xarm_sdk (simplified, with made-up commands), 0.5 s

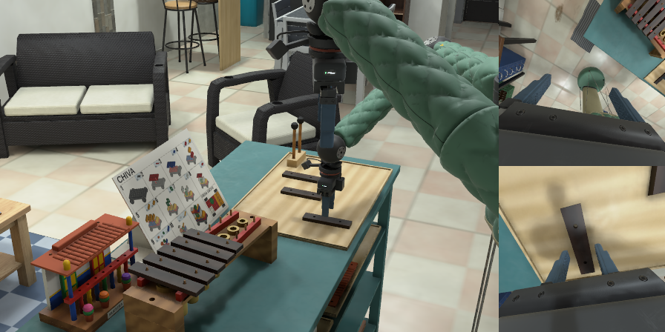R 522 -496 56, 0 0 -100, -32 -95 0, 48. L 589 316 636, 0 0 -100, 0 -100 0, 110. Base. Camera 644 1303 1003, 6 -91 -41, -100 -7 0
right.set_servo_cartesian([522.2, -496.3, 55.8, 179.8, -0.1, -18.6])
right.set_gripper_position(372)
left.set_servo_cartesian([588.9, 316.0, 636.0, -179.8, 0.1, 0.0])
left.set_gripper_position(850)
base.move(0.0, 0.0, 0.0)

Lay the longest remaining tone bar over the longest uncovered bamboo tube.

right.set_servo_cartesian([522.4, -493.6, 51.3, 179.8, -0.1, -18.6])
left.set_servo_cartesian([589.0, 316.2, 635.9, -179.9, 0.2, 0.0])
